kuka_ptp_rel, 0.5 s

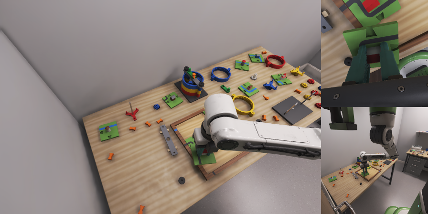R joints -74 -56 50 140 46 -96 -100, 554 -109 92, -9 7 -99, -57 -82 0, 22. Torso joints 547. Base. Head -41 54. Camera 498 147 658, 44 -38 -81, -65 -76 0

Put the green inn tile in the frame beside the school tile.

PTP_REL {A1 6.73, A2 0.32, A3 -5.71, A4 -1.79, A5 -5.67, A6 0.57, A7 -25.58}
GRIP(15.5)
SET_torso({t1 0.9})
